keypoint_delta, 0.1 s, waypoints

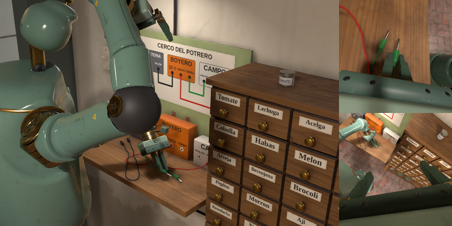R -55 232 1017, 38 73 56, 91 -41 -8, 110. L -21 810 1431, 37 79 -49, -79 -1 -62, 12. Base. Camera 849, 0 37 93, 100 -1 0

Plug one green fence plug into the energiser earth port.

R499500499501500501501499501 L486473493551502545520501540 B500500500
